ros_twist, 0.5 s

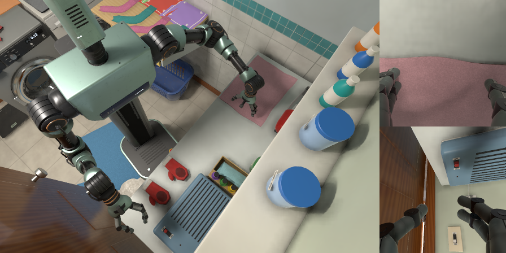R 510 -259 1094, 76 0 -64, 0 100 0, 45, tips 0 -32 145, 12 31 146, -12 30 146. L 374 532 906, 0 0 -100, -98 -19 0, 126, tips 0 74 146, 12 -73 147, -12 -73 147. Base. Camera 611 -73 2033, -28 24 -93, 64 77 0

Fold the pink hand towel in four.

right_twist: {linear: {x: 0.000, y: 0.000, z: 0.000}, angular: {x: 0.00, y: 0.00, z: 0.00}}
right_gripper: {position: 0.045}
right_thumb: {thumb_x: 0.000, thumb_y: 0.000, thumb_z: 0.000}
right_index: {index_x: 0.000, index_y: 0.000, index_z: 0.000}
right_middle: {middle_x: 0.000, middle_y: 0.000, middle_z: 0.000}
left_twist: {linear: {x: -0.002, y: 0.002, z: -0.033}, angular: {x: 0.00, y: 0.00, z: 0.00}}
left_gripper: {position: 0.126}
left_thumb: {thumb_x: 0.000, thumb_y: 0.000, thumb_z: 0.000}
left_index: {index_x: 0.000, index_y: 0.000, index_z: 0.000}
left_middle: {middle_x: 0.000, middle_y: 0.000, middle_z: 0.000}
cmd_vel: {linear: {x: 0.000, y: 0.000}, angular: {z: 0.000}}
